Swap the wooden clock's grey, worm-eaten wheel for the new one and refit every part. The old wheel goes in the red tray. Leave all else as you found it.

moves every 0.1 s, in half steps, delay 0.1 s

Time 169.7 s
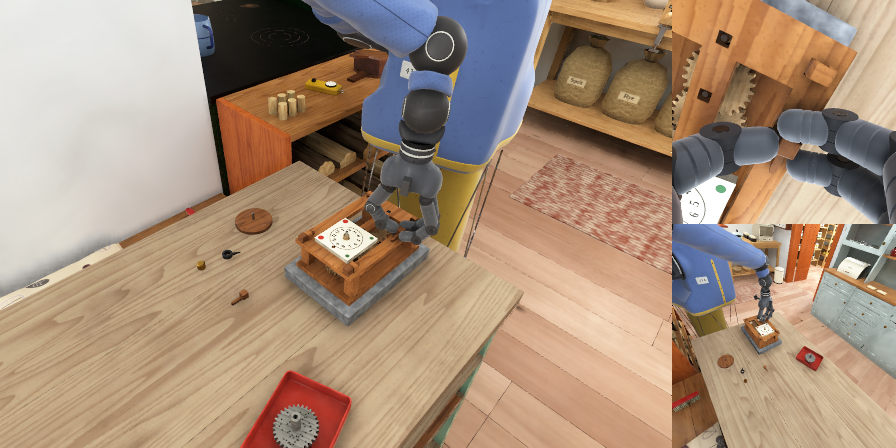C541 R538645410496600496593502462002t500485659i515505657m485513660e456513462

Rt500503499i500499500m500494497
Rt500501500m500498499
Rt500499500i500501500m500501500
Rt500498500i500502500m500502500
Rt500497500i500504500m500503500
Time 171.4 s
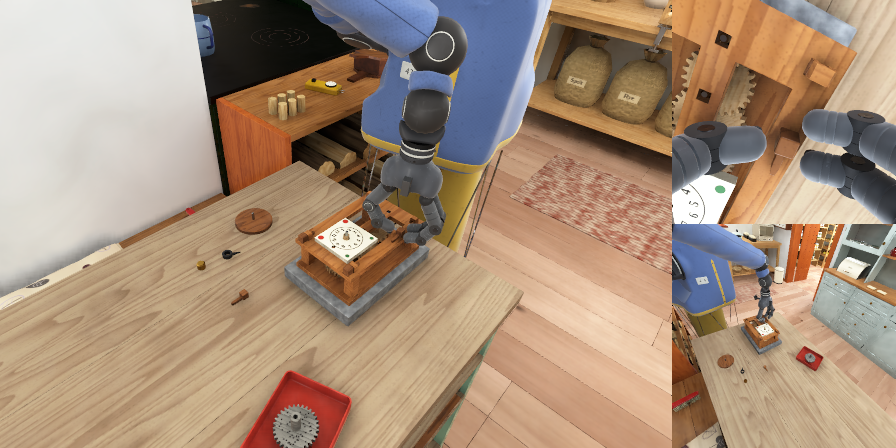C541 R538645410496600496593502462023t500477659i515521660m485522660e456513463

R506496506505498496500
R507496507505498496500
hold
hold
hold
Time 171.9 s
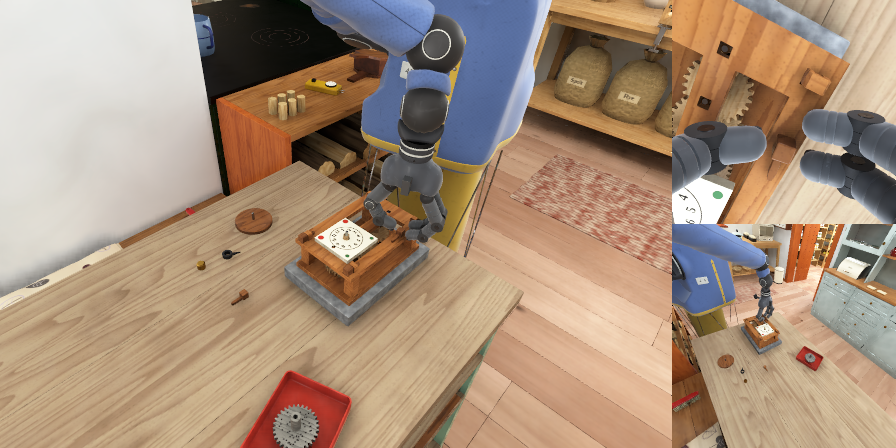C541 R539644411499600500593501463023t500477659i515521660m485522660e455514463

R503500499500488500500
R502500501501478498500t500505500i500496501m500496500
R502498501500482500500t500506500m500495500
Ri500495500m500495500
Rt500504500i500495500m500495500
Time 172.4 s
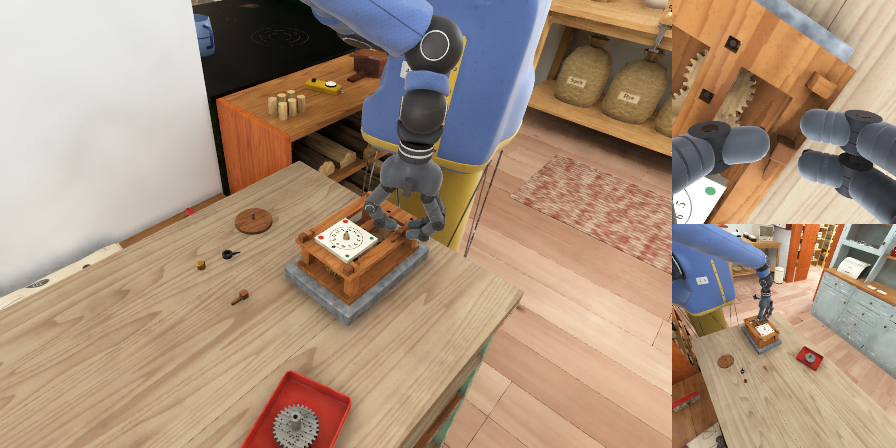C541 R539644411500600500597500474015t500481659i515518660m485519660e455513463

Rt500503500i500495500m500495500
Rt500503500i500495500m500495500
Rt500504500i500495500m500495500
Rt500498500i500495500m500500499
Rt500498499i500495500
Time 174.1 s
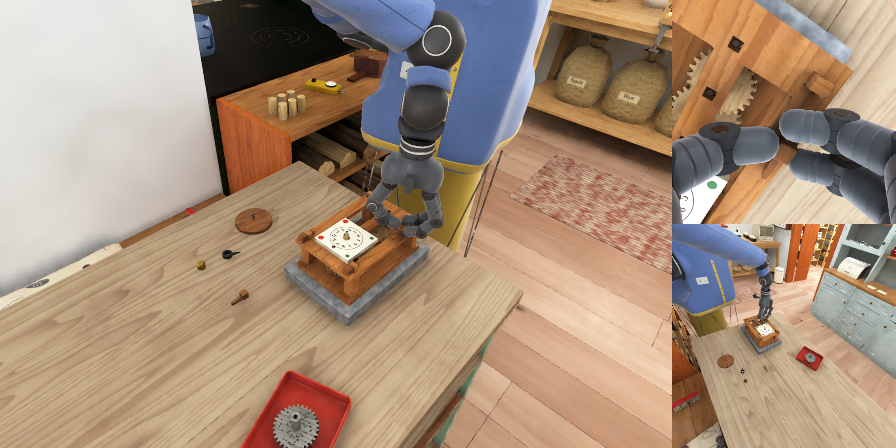C541 R540639413500600500596500474003t500485659i515506658m485515661e455511465

R545482549500502500500e512486500
R558496562e517494492
R561500564501504498500e520498487
R556500561
R545500549
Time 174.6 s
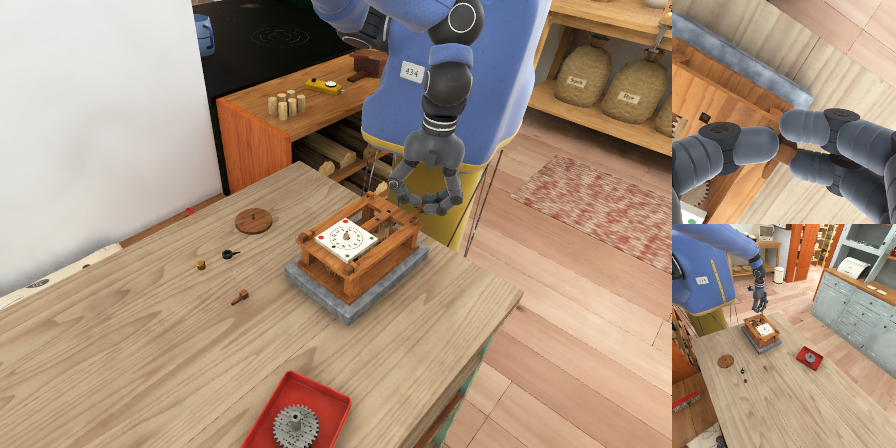C541 R553638427500600500596500472003t500485659i515506658m485515661e461507464

R526514526502502501500
R506526506
R494526491
R490518489
R496508495t500506497i500499500m500491495
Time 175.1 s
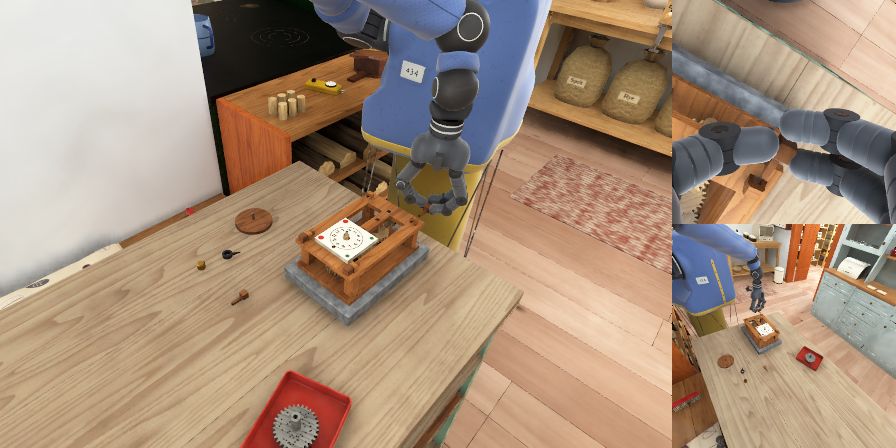C541 R555643428500600501596501471003t500485659i515506658m485515661e462511460

R500502500
hold
hold
hold
R499500497
R498500496
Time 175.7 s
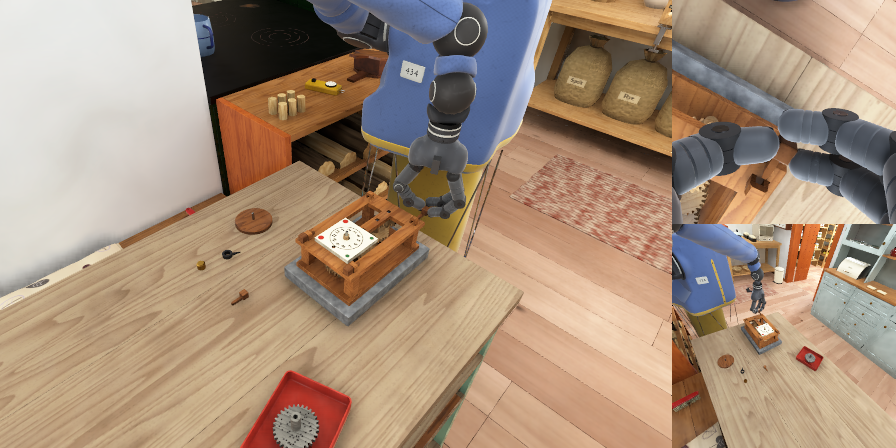C541 R554644428500600500596500471003t500485659i515506658m485515661e461512460

R497500493
R496498492
R496498492e491500506
R496498492e491500506
R496498492500500500500e491502503
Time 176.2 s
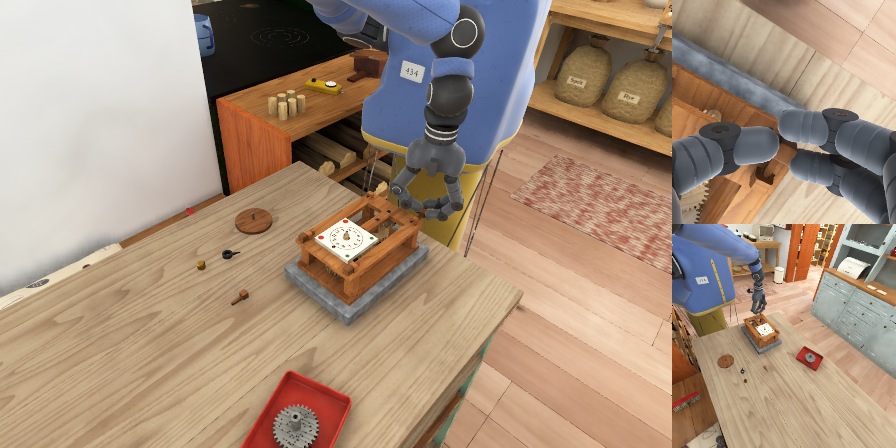C541 R552644426500600500596500471003t500485659i515506658m485515661e460512461

R494498491e491502503
R496498492
R496498492
R494498494
R494500494
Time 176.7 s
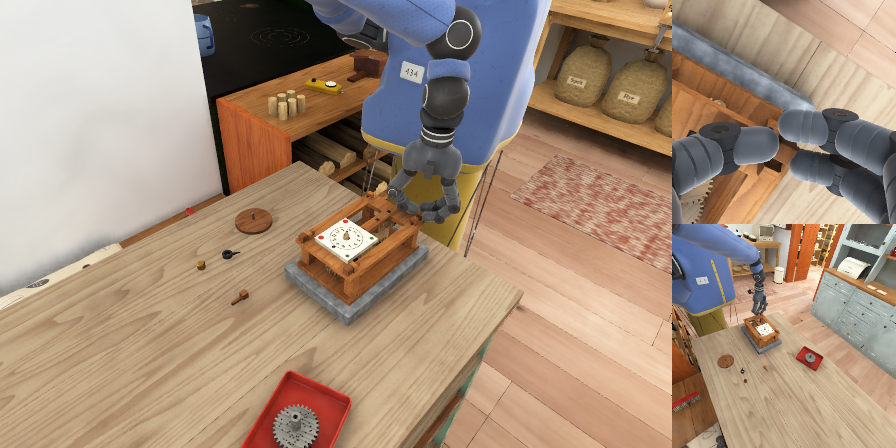C541 R550644424500600501596500471003t500485659i515506658m485515661e459512462

R496500492
R497498493
hold
hold
Rt500503499m500495498
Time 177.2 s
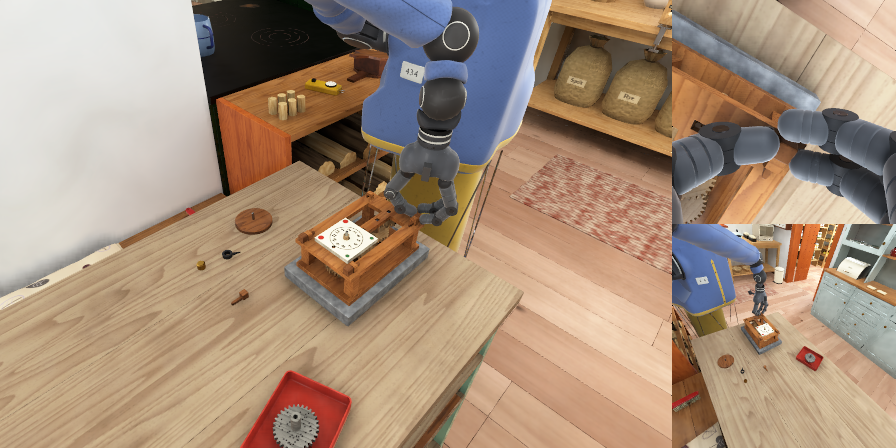C541 R549644423500600501596500471003t500485659i515505658m485515661e459512462

Rt500499500m500499500
Rt500498500i500502500m500501500
Rt500497500i500503500m500503500
Rt500496500i500505500m500505500
R503494502t500493500i500512501m500508500
R499472502i500512502m500505500
R489446498i500510502m500503499
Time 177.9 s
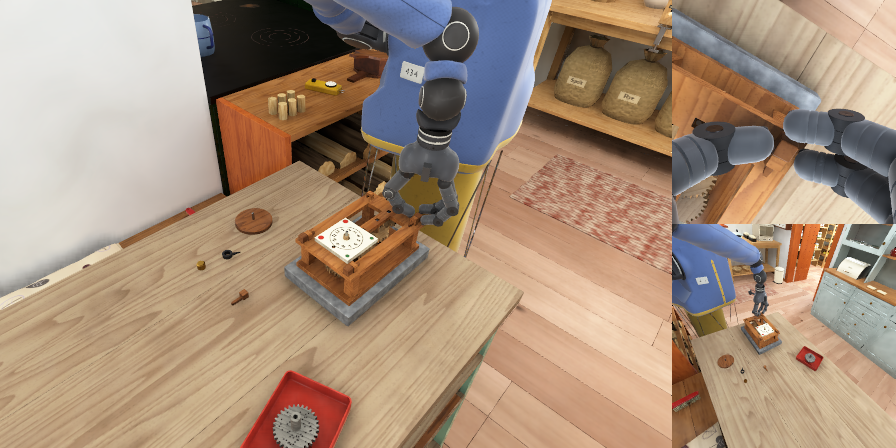C541 R549643423500600501596500471016t500479659i515513658m485521661e458511463

R463432487i500506501m500500499e472464546
R439436477i500503501e461466556
R417456469e450484554
R406480465500502500500e447502544
R399498460e448512535
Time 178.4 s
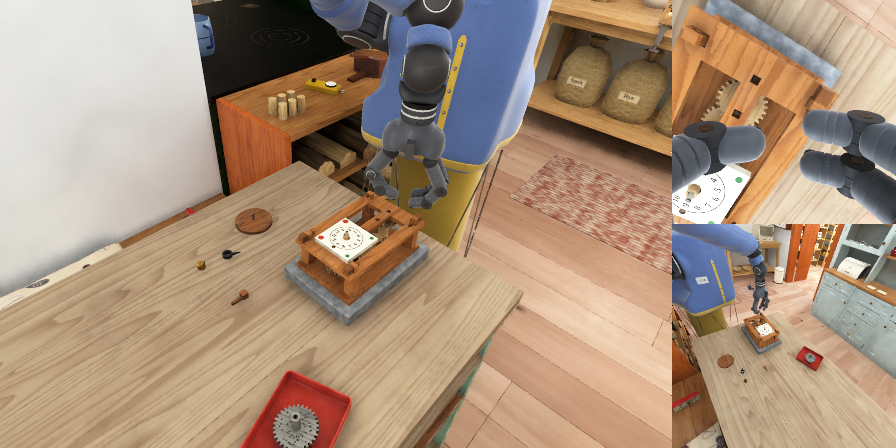C541 R531629416501600500595499470023t500476659i515521660m485522660e447505476

R402508464499502502500e454516530
R402512464499502502500e458518527
R402512464499504502500
R402510464
R402512464
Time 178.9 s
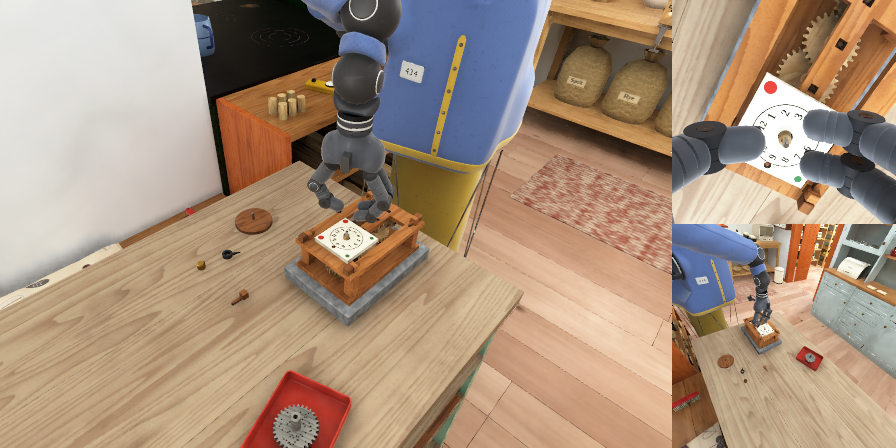C541 R504633407501600501595499468023t500476659i515521660m485522660e435510484

R402512464499502502500e473516518
R402512464
R402514464498502503500
R403522465
R409538467501504503500e481530497
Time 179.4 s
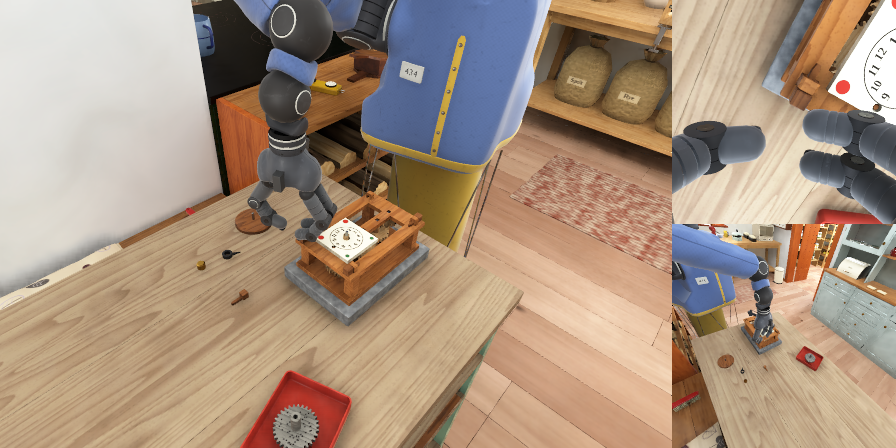C541 R480637398501600501594499467023t500476659i515521660m485522660e428515488

R422556470e482538488
R439574477e482548481
R458584484e480554480
R478578490e484550480
R493560496496500502500e489540483
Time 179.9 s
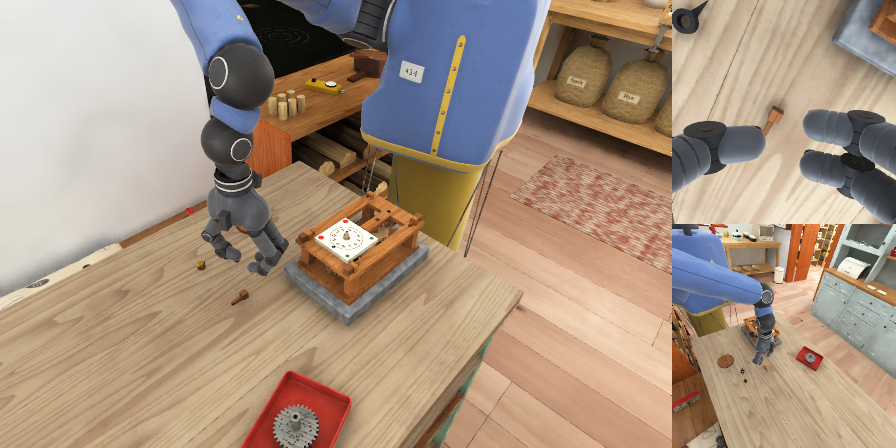C541 R462655392501600502594500465023t500476659i515521660m485522660e424526484

R503532499
hold
hold
hold
R502522501500502500500
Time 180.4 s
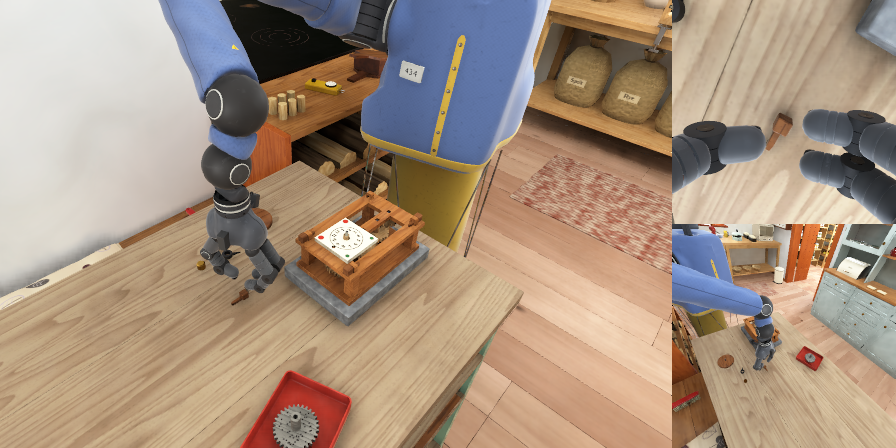C541 R462661392500600500594500465023t500476659i515521660m485522660e423528483

R502544501500506500500
R502550501
R503536499t500505499i500496500m500496500
R504520501t500506499i500495500m500495500
R503508502m500495500
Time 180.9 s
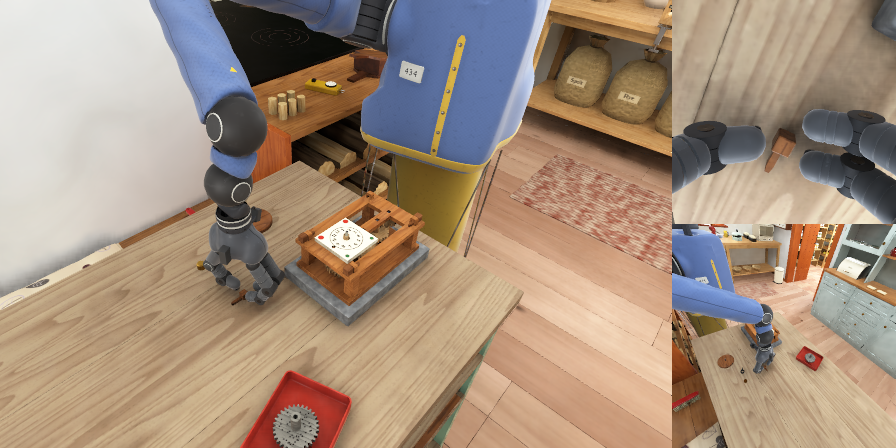C541 R461671391500600500593500463020t500478659i515520660m485520660e422535480

Rt500504500i500495500m500495500
Ri500495500m500495500
Rt500503500i500495500m500495500
Rt500503500i500495500m500495500
Rt500499500i500495500m500500499
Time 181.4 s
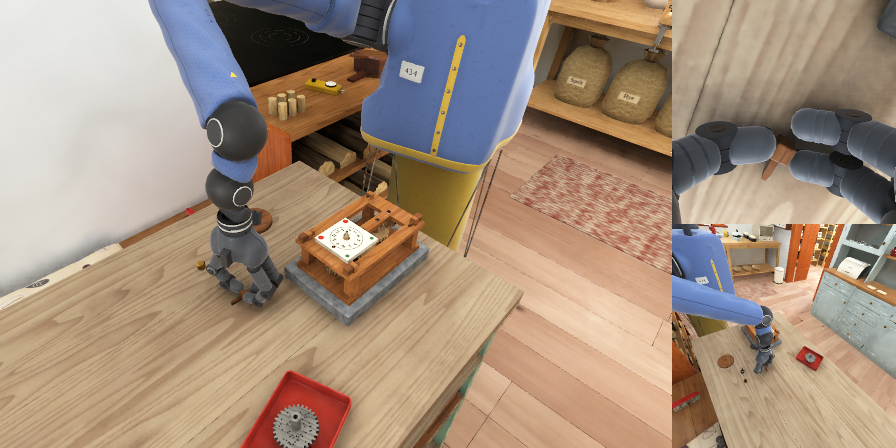C541 R461672392500600500593500463007t500484659i515512660m485514661e421535481

Ri500495500m500501499
Rt500501499i500500499m500498499
Rt500505498i500500499m500495499
R503492499t500507497i500499498m500493498
R503468499e508482503
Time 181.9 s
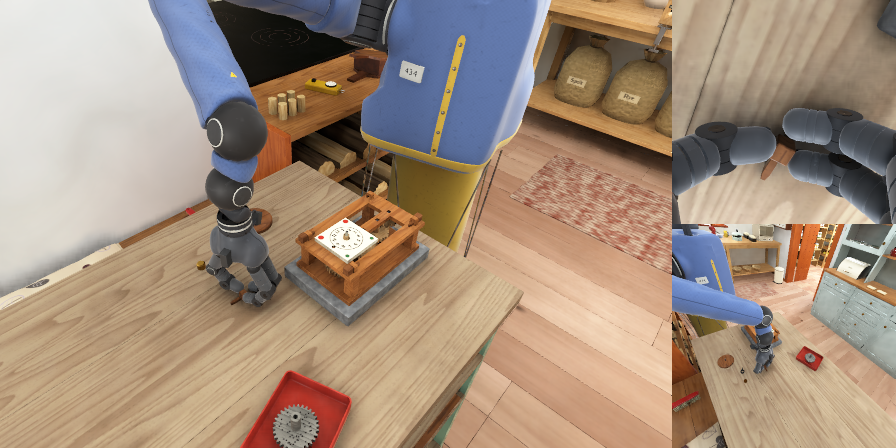C541 R461671391500600500593500463005t500484659i515509659m485514661e421535481

R502440501t500506497i500497499m500492497
R503412502m500492496
R503398502t500506497e512448522
R507392504i500499500m500491496
R515394510
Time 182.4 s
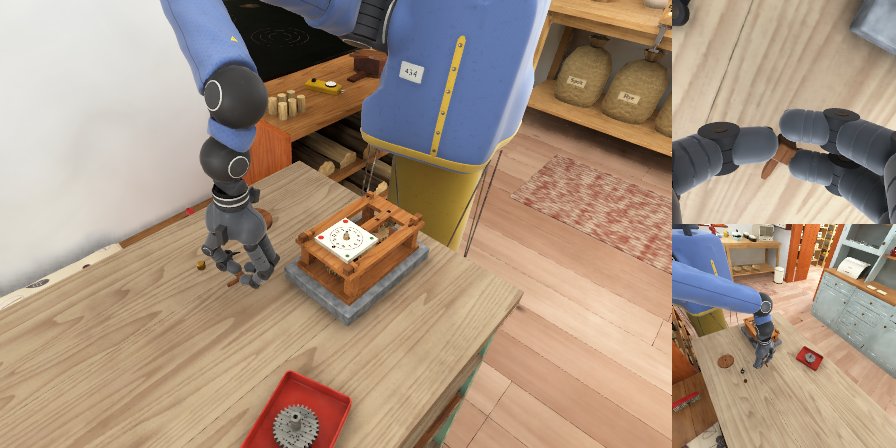C541 R461653392500600500593500463004t500484659i515506658m485514661e424522487

R537414527
R559440546e510464521
R576464559e508472517
R583478567503498499500e503482514
R588484570e502488511
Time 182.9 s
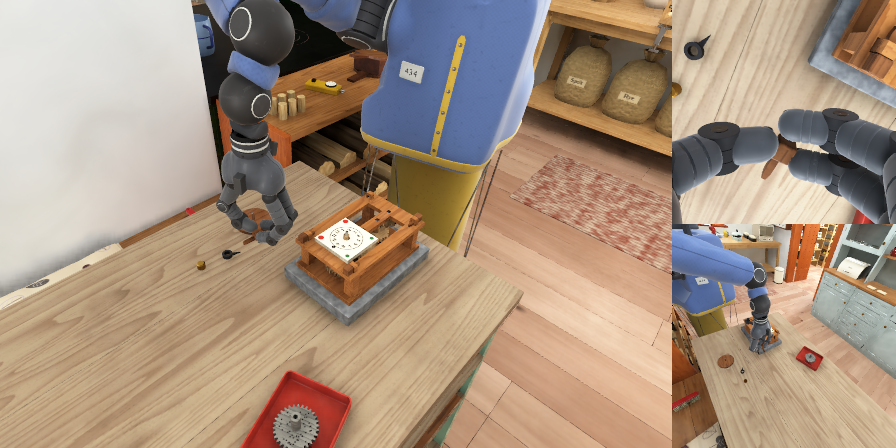C541 R474636402499600499593500463003t500484659i515506658m485514661e426512494

R588486570e502488508
R588486570e507488504
R586484569e508488503
R588486570504500498500e509490501
R588486570e511488498
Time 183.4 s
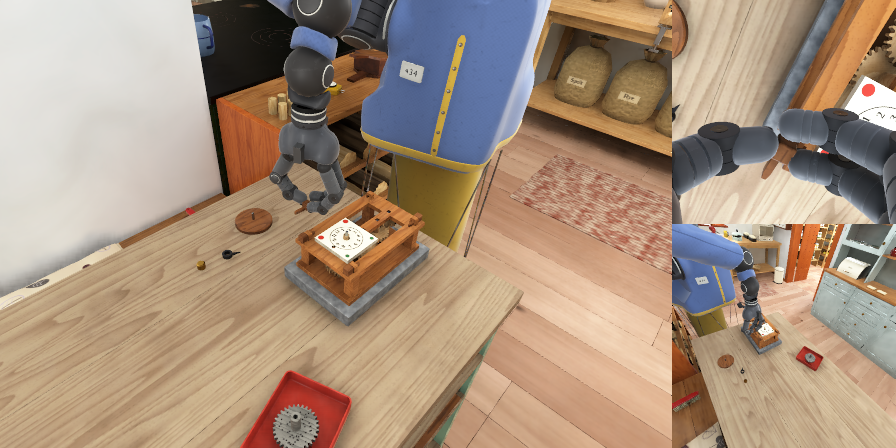C541 R497632420499600500593501464003t500484659i515506658m485514661e428507496

R588486570504498498500e513488494
R589484568e515486491
R589486568e519486489
R588486570e523484487
R585494568e524488482
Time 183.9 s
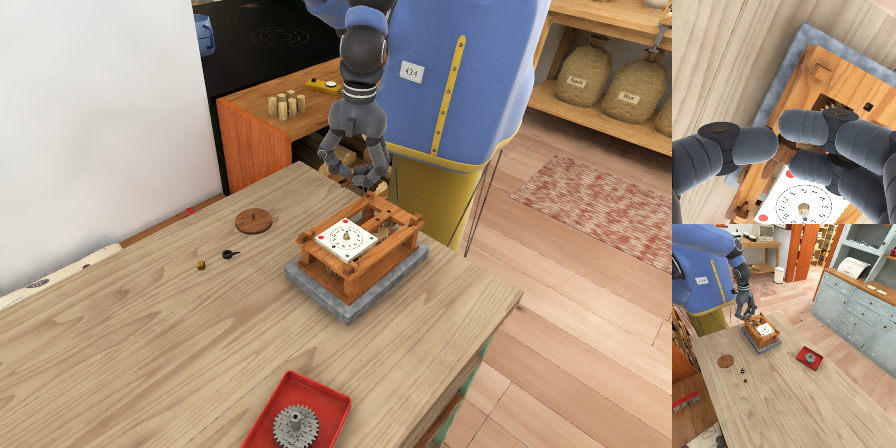C541 R519628438500600501593501465003t500484659i515506658m485514661e435502493

R577508561502498497500e525496473
R560538544
R537564527
R517574514
R507560504e495542463
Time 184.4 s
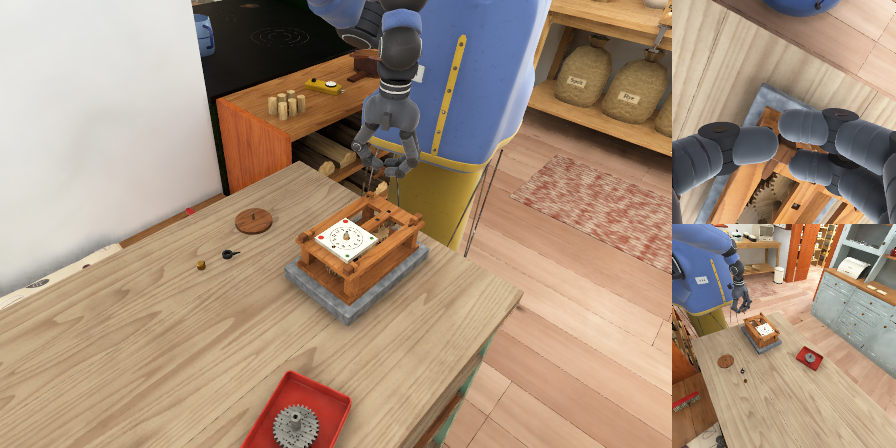C541 R533637449500600501594500465003t500485659i515506658m485514661e441506481

R504532501e497522483
Rt500506497m500490495
R503498502
hold
hold
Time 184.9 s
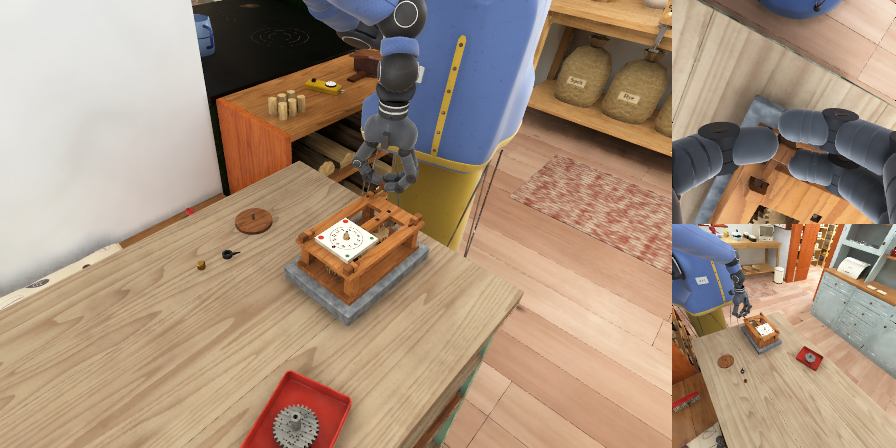C541 R534643449501600502594500465003t500484659i515506658m485514661e441509479

R501500498
R501500498499498502500
R499500497
R498500496
R494500494
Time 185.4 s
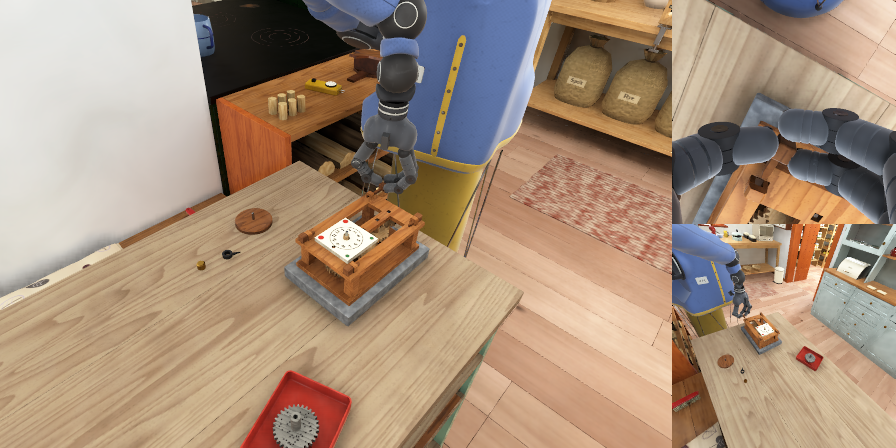C541 R533644449501600501594500466003t500484659i515506658m485514661e441509479

R496498492
R496498492499500502500
R496498492
R496498492498500503500
R494498494
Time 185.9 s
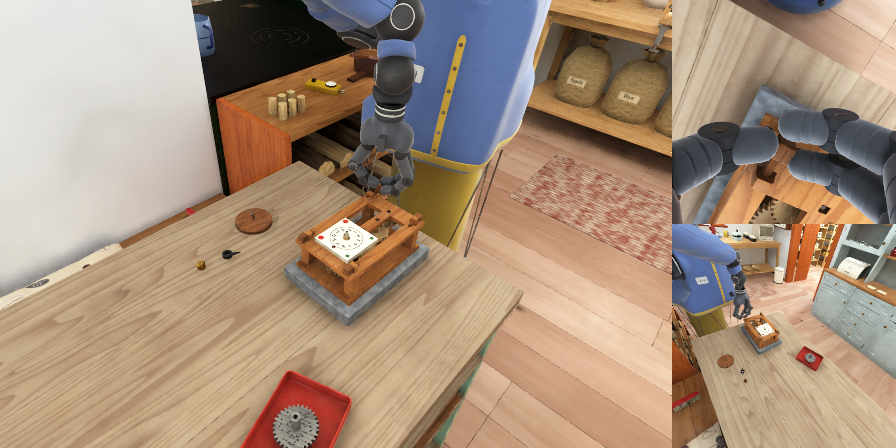C541 R531644447500600501594500466003t500484659i515506658m485514661e440509479

R494498494
R496498492
R496498492500500500500
R496498492
R494498491
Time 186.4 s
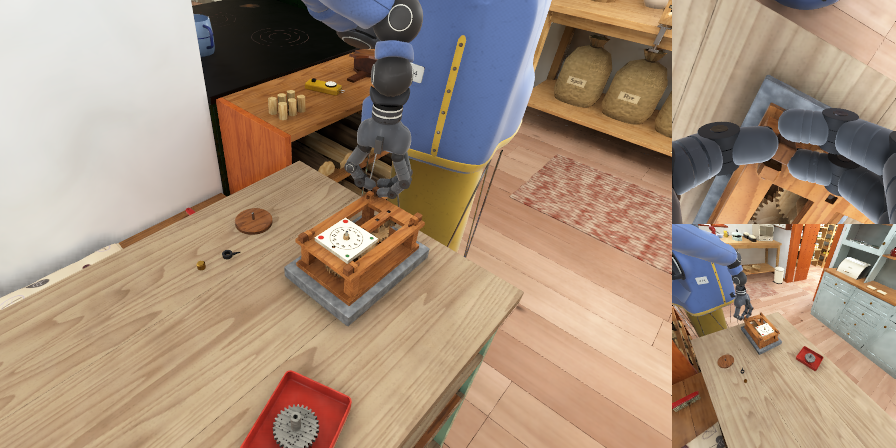C541 R529644444499600500594501466003t500484659i515506658m485514661e439510480

R496498492500500500500
R498498496
hold
R503498499
hold
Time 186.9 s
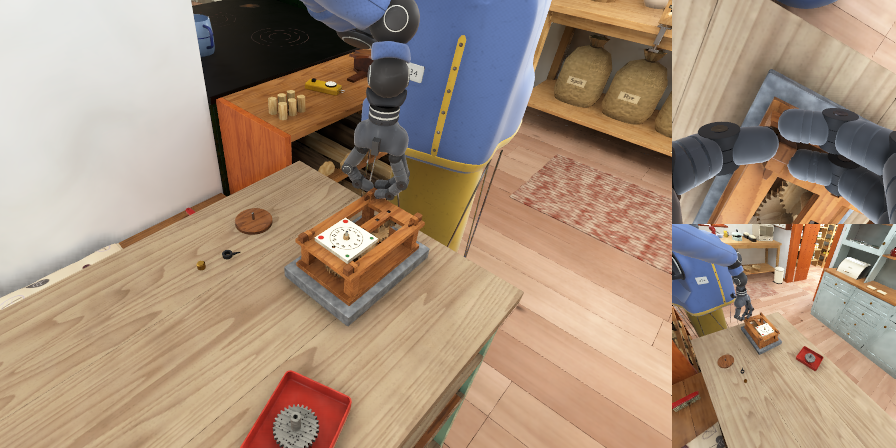C541 R528644444500600500594501466003t500484659i515506658m485514661e438510480

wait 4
R504498501t500503499m500494497
Rt500501500m500499500
Rt500499500i500501500m500501500
R503498502t500497500i500503500m500503500
Rt500496500i500505500m500504500
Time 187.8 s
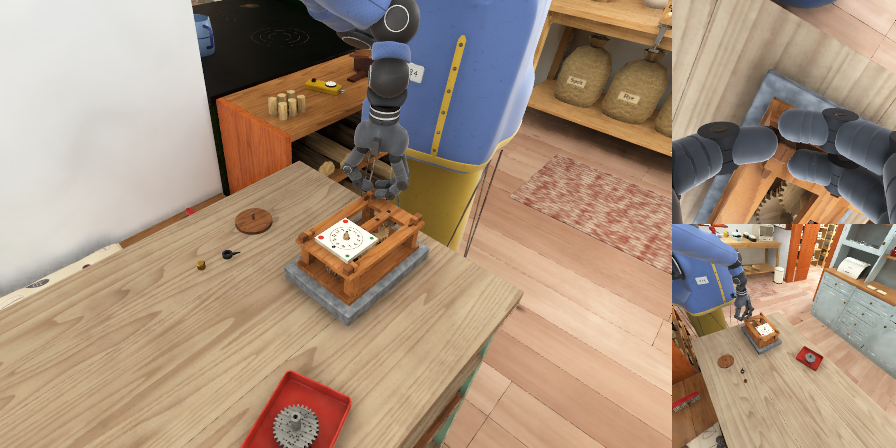C541 R528644444500600500594501466005t500484660i515506658m485514662e438510480

R502494501t500493500i500510500m500507499
R498474499t500494499i500513501m500507499
R491450496500502500500t500500499i500507502m500501499
R466442490500508500500t500497499i500509501m500504499
R442450483500516500500i500506502e458488564
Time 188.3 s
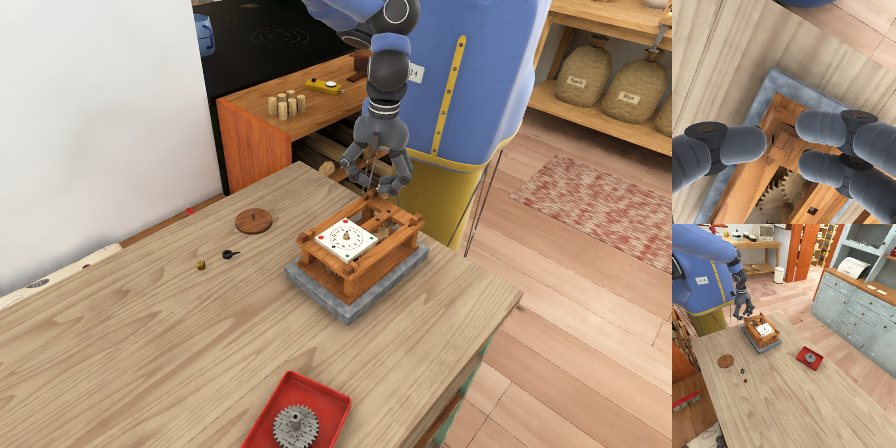C541 R526637443500600500594500465020t500478659i515518659m485521660e435506487

R423476476500526500500i500505501e452504559
R412502471500532500500m500502500e450522546
R407522470502536501500i500501500e448536535
R410530470499536502500e451540530
R412534471499536502500e455540528
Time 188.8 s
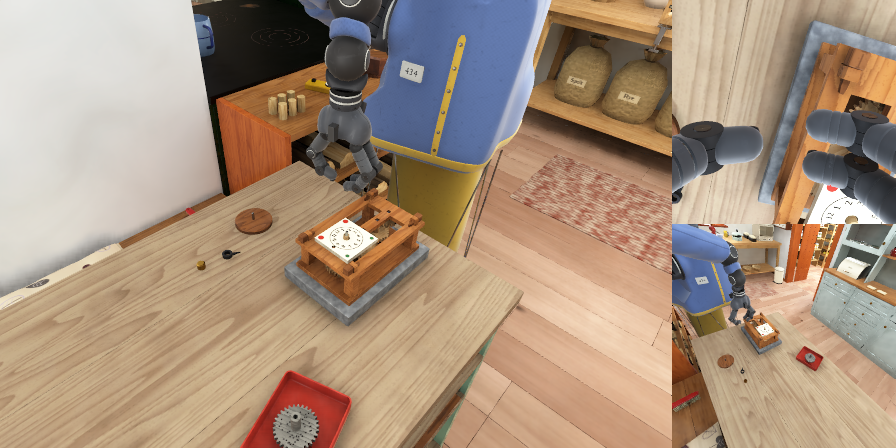C541 R504636436501600501581500442027t500475658i515524660m485524660e423512499

R412532473499538502500
R412534473499538502500
R411534472498536503500
R410534470498536503500e470536521
R410534470499538502500e472532520
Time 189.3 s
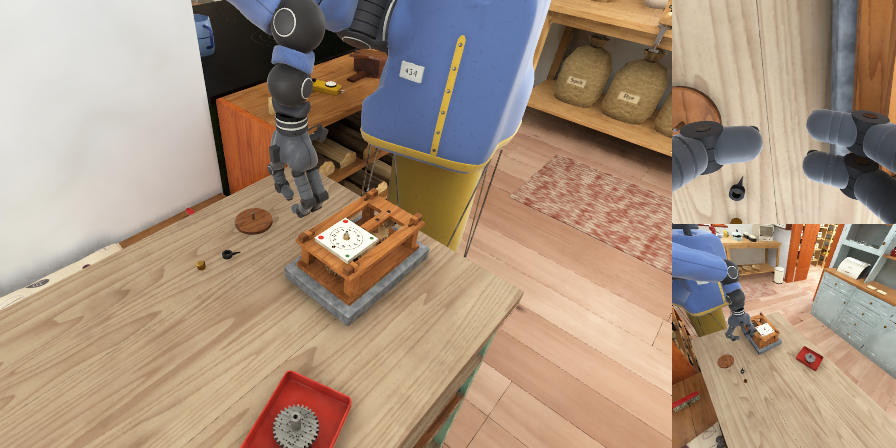C541 R479646429501600501558500418027t500474658i515524660m485524660e412522506

R412532471499536502500
R411534472499536502500
R412538473499536502500
R419538473498536503500
R436534477498528503500e487528501
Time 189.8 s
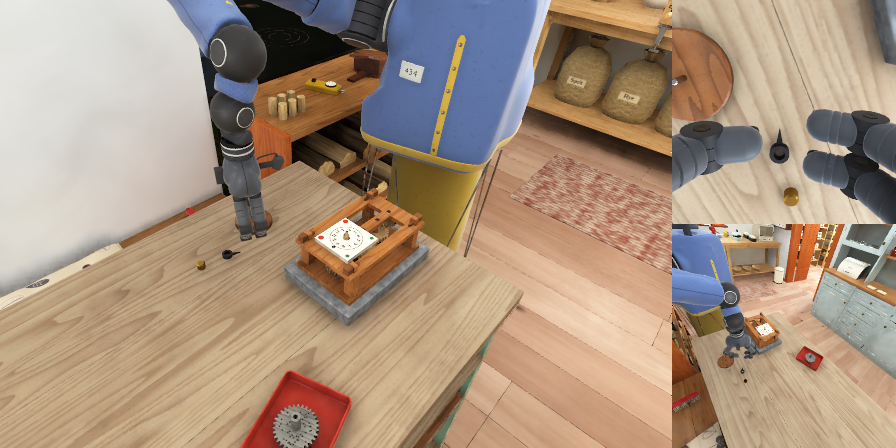C541 R453657421501600501524500403027t500474658i515524660m485524660e405532510

R458530484499520502500
R481518492
R496504499499504502500
hold
R503496499499500502500
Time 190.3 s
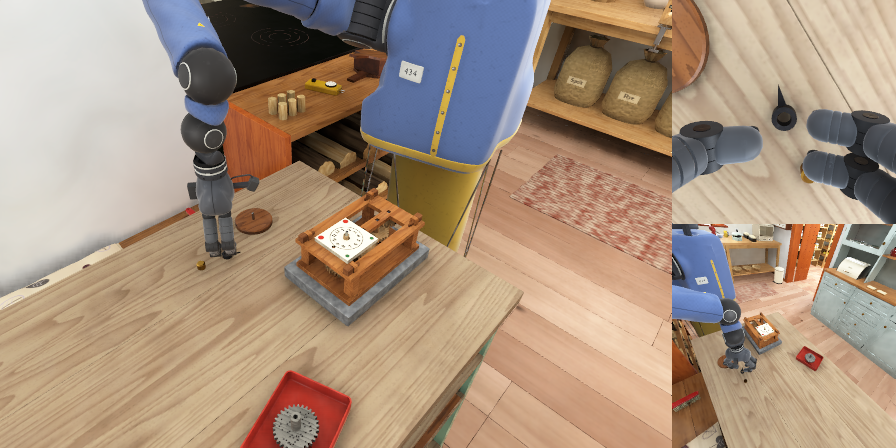C541 R447661419501600500515500401027t500474658i515524660m485524660e404535510

hold
hold
R503518502499496502500
R503538502499494502500
R503544502
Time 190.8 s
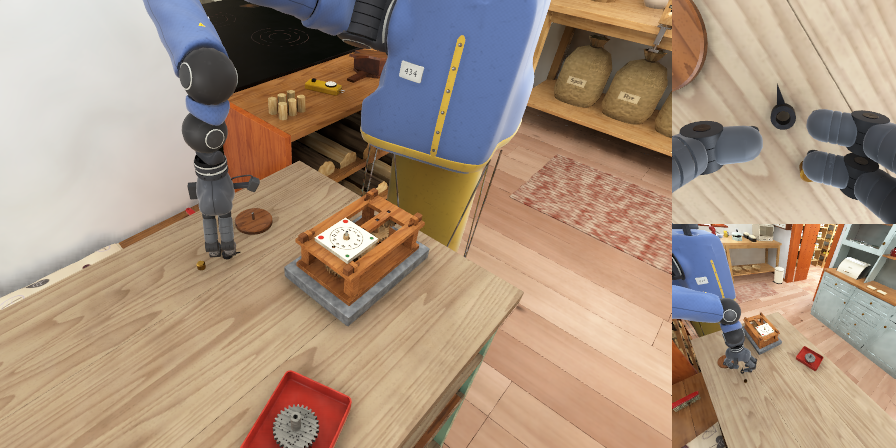C541 R447665419500600500517500401027t500474658i515524660m485524660e404537509

R503534499500498500500t500505500i500496500m500496500
R504518501i500495500m500495500
R503506502t500505500i500495500
Rt500503500i500495500m500495500
R502498501t500503500i500495500m500495500
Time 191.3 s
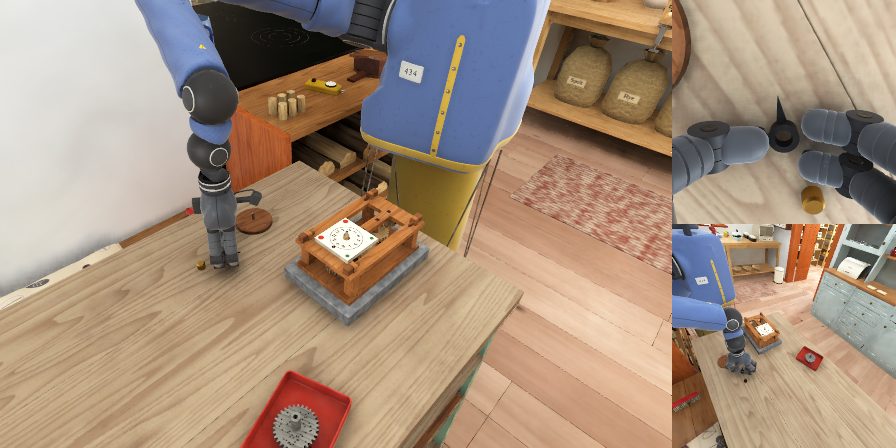C541 R447671419500600500518500402018t500479658i515519660m485520660e403540507

Ri500495500m500495500
Rt500503500i500495500m500495500
Rt500504500i500495500m500495500
Rt500504500i500495500m500495500
Rt500499500i500500499m500495500
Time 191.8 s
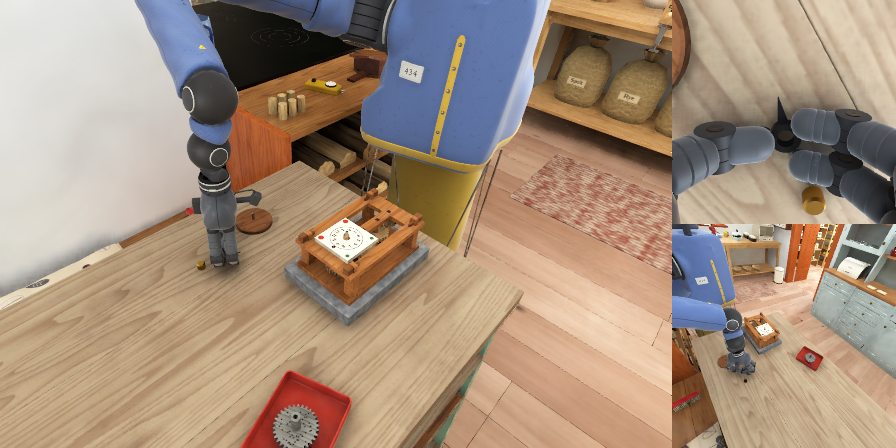C541 R447671419500600500518500402009t500482659i515513661m485514661e403540507

Ri500500499m500494499
Rm500493499
Rt500504498i500497499m500499498
R502492501t500505498
R504468501e505482503
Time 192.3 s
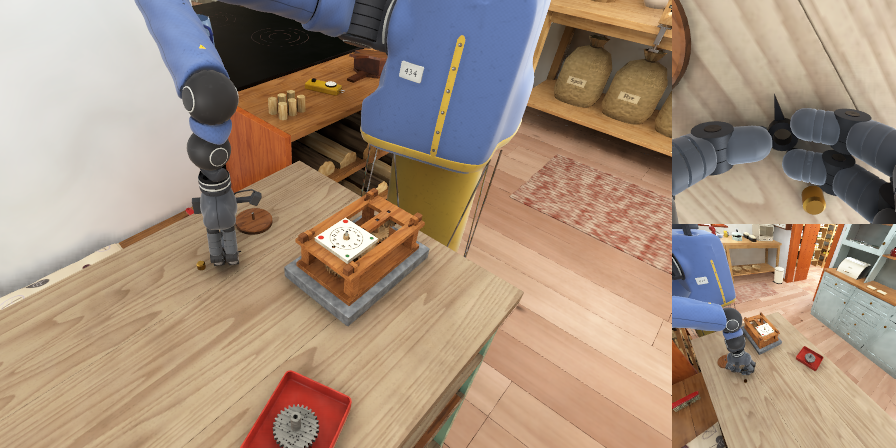C541 R447671419500600500518500402009t500481659i515514660m485511661e403540508

R507438500m500500499e510464511
R518410498e514454512
R532396495e520450506
R554398487i500495498e528450490
R573412483t500504498m500498500e535454475
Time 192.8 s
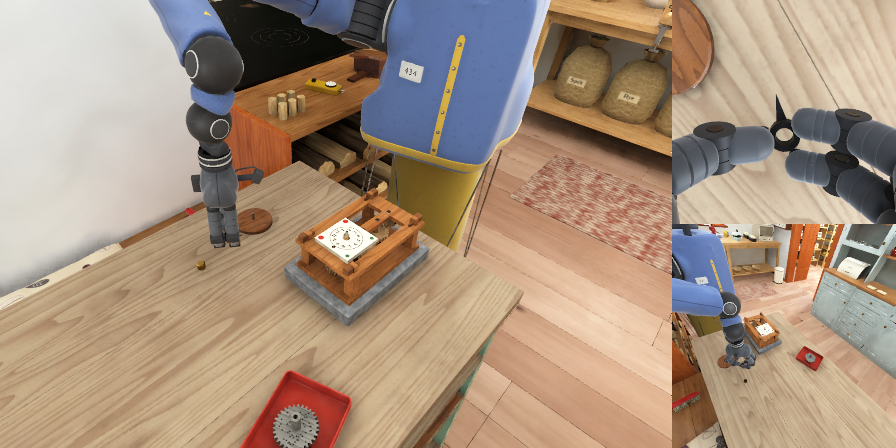C541 R453649417500600499518499402009t500482659i515514661m485512660e408527510

R590434480i500494497e539464459
R604450477503502499500i500495497e542470446
R611464477t500505498e547476440
R612470475t500504498e548482438
R612474475500502500500m500499499e548486438
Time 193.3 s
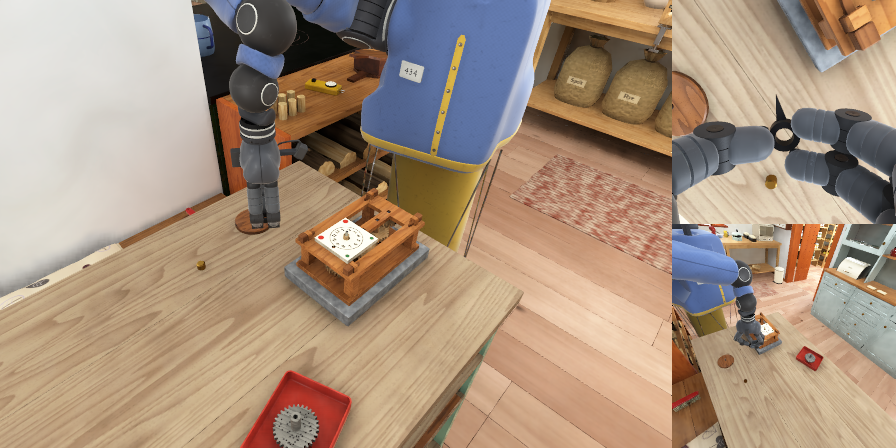C541 R476637412499600501517501401009t500482659i515514661m485512661e420518496

R612476475e551488438
R614480477e555488438
R608482478501502498500e554492440
R591490481m500499500e546498449
R566502486e530506462
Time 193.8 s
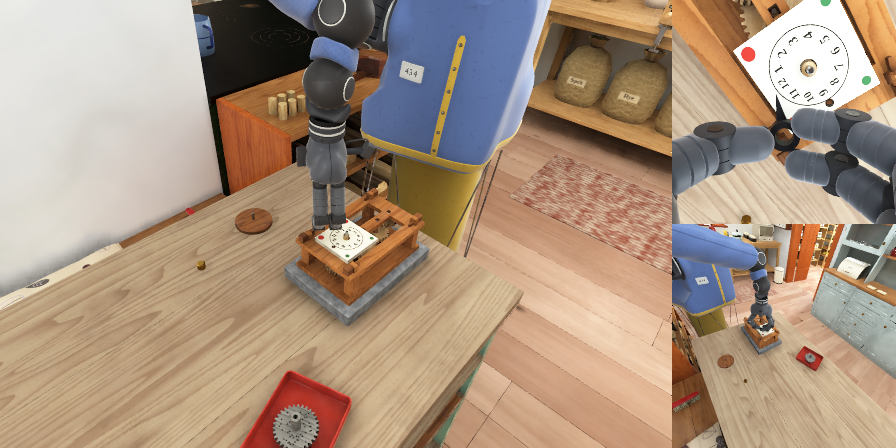C541 R505632405499600501515501401009t500482659i515514661m485512660e436514480

R536504493498500499500
hold
R503498502
hold
hold
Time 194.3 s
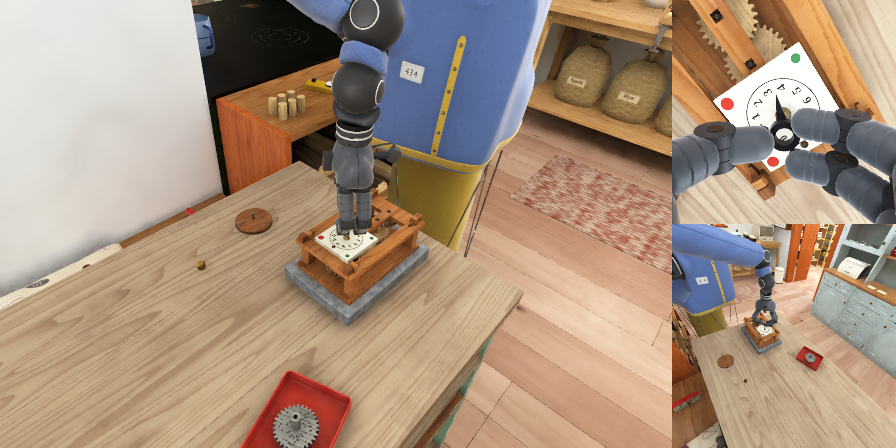C541 R511633404499600500515500401009t500482659i515514661m485512661e438515477

hold
R499504502494502487500
R495512504489504473500
R490518508484504470500
R494520506483502475500
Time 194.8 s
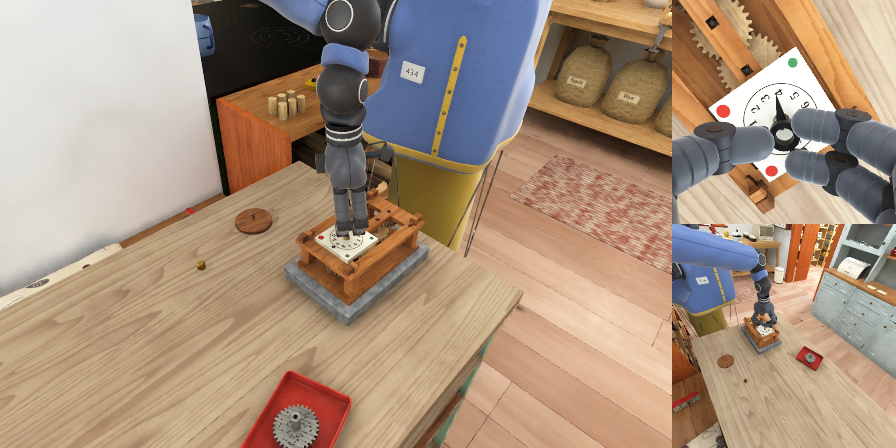C541 R510636404513599493513492401009t500482659i515514661m485512661e425523485

R502518501489500483500
R506516499i500494497e481522511
R506512499i500495497e494508501
R503506502
R501502503
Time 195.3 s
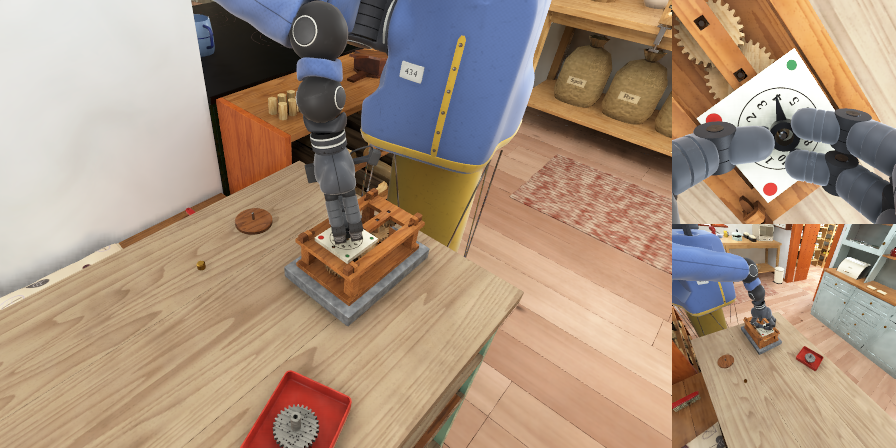C541 R511639404520597489512486402009t500482659i515514661m485512661e419529489

R502502501i500495498m500497498
R503502499
Rt500504498
R503504499504500505500i500495497
R503504499506500509500
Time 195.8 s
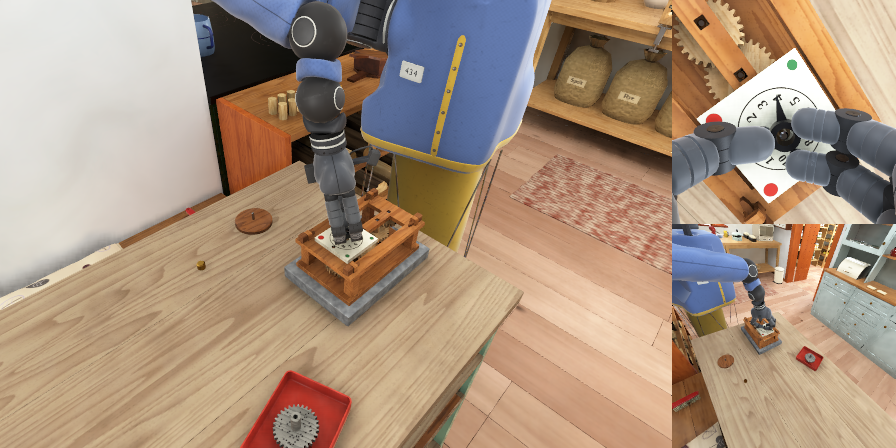C541 R511640404519598490512487402009t500482659i515514662m485512660e420529487

R504504501504500508500
hold
hold
hold
R502484501
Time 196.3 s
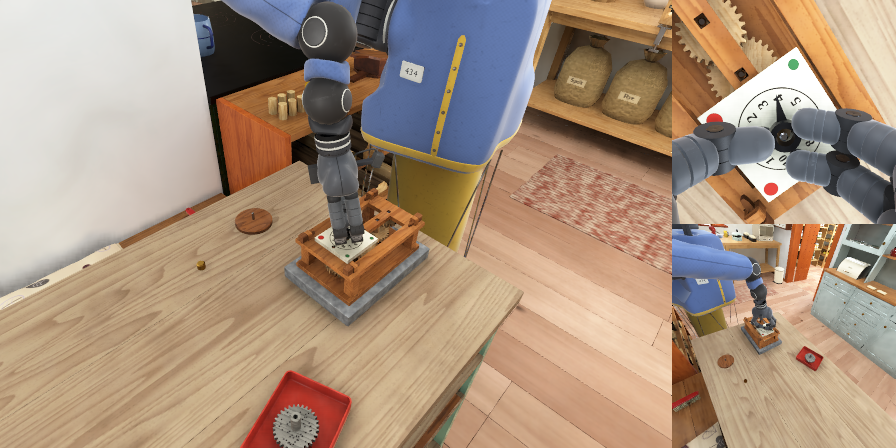C541 R511640404516598492512489401009t500482659i515514661m485512660e422527485

R502468501502500501500
R503464499502500504500i500495498
R504472501504500508500i500496498m500498499
R506482499512500515500
R506490499517500521500e573458447
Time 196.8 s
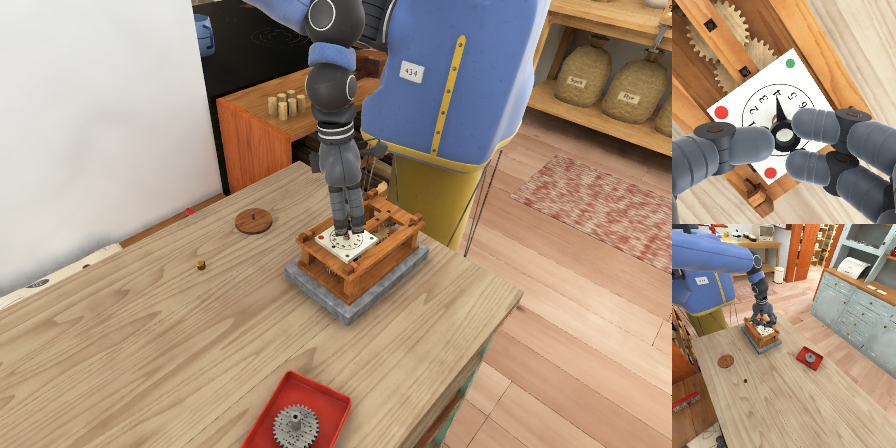C541 R511633404511599496513494401009t500482659i515514661m485512660e428521483

R506494499513500516500
Ri500495498m500497499
R499496502501500503500
hold
R504498501
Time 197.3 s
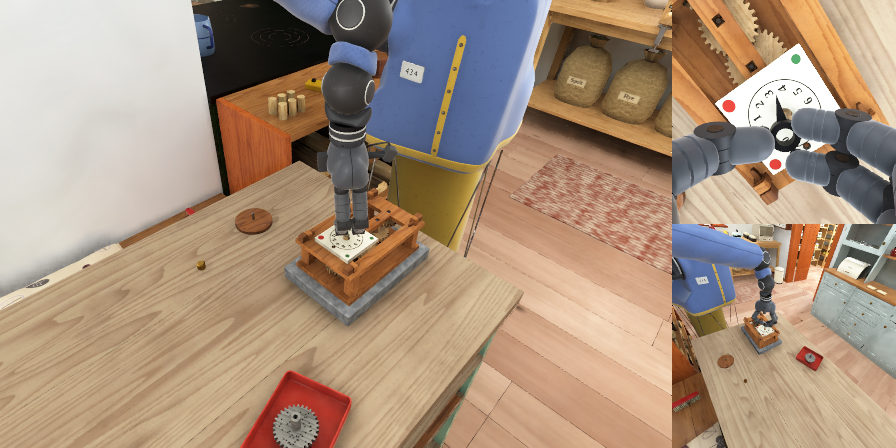C541 R510633404504600502513501401009t500482659i515514662m485512661e435517478

R503502502493502493500
R501504503485504486500
R496506507483504482500
R497508508484504480500i500495497
R499514504483502479500
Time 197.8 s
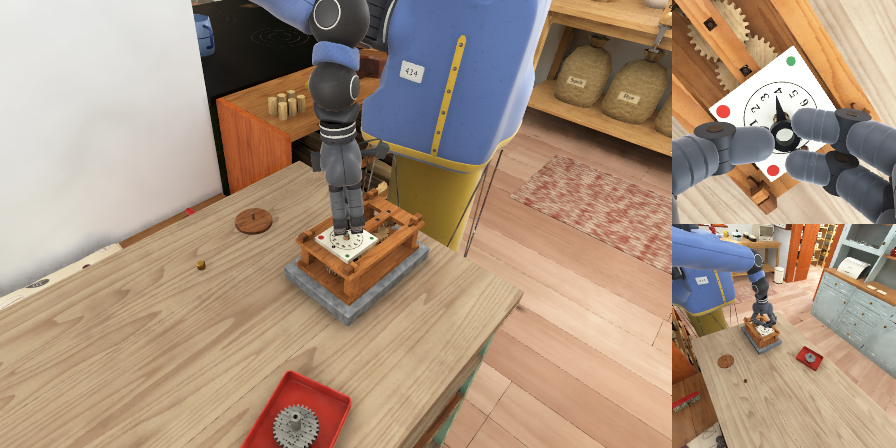C541 R510635404515598491510489401009t500482659i515514662m485512661e423524487

R501518503483500479500e433558554
R501520503488500485500e456540538
R502516501e478528515
R504512501e490518501
R504508501i500496498m500498499
